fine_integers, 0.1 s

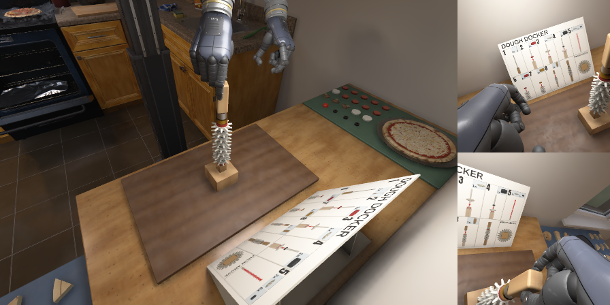R 522 -10 351, 0 1 -100, 76 -65 0, 11, tips 15 30 124, 15 67 125, 6 44 64, -10 41 58, -21 40 52. L 440 193 316, 0 -41 -91, -100 0 0, 30, tips 16 -16 107, 16 -78 108, 6 -44 74, -10 -40 66, -22 -39 59. Base. Camera 878 -225 584, -57 39 -72, 55 84 2
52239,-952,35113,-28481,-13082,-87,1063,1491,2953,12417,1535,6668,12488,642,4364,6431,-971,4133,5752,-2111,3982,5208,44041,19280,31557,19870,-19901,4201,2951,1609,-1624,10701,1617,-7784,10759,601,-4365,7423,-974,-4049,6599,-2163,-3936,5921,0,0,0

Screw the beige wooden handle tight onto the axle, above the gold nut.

52118,-992,35055,-30709,-6482,97,0,1735,4638,11855,1752,5193,12021,641,4461,6339,-975,4221,5592,-2068,4004,5177,44031,19275,31533,19869,-19899,4211,2953,1570,-1610,10690,1581,-7811,10774,604,-4371,7345,-975,-4053,6540,-2147,-3932,5928,4,-2,-1
